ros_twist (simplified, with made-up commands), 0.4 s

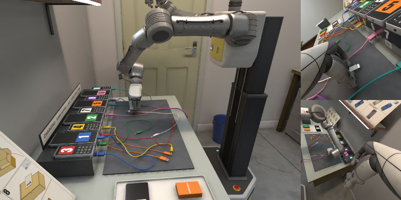R 478 -170 519, -13 12 -98, 72 69 0, 12, tips 16 31 122, 18 71 124, 7 47 80, -11 44 71. L 602 218 11, 7 5 -100, 8 -100 -4, 8, tips 17 -33 123, 19 -67 124, 7 -47 74, -11 -44 65. Base. Camera 516 1117 487, -1 -91 -41, -100 1 0

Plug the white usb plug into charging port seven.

right_twist: {linear: {x: 0.000, y: 0.000, z: 0.000}, angular: {x: 0.00, y: 0.00, z: 0.00}}
right_gripper: {position: 0.012}
right_thumb: {thumb_x: 0.000, thumb_y: 0.000, thumb_z: 0.000}
right_index: {index_x: 0.000, index_y: 0.000, index_z: 0.000}
right_middle: {middle_x: 0.000, middle_y: 0.000, middle_z: 0.000}
right_ring: {ring_x: 0.000, ring_y: 0.000, ring_z: 0.000}
left_twist: {linear: {x: 0.000, y: 0.000, z: -0.004}, angular: {x: 0.00, y: 0.00, z: 0.00}}
left_gripper: {position: 0.007}
left_thumb: {thumb_x: 0.000, thumb_y: 0.000, thumb_z: -0.003}
left_index: {index_x: 0.000, index_y: 0.000, index_z: 0.000}
left_middle: {middle_x: 0.000, middle_y: -0.002, middle_z: 0.007}
left_ring: {ring_x: 0.000, ring_y: 0.000, ring_z: 0.007}
cmd_vel: {linear: {x: 0.000, y: 0.000}, angular: {z: 0.000}}
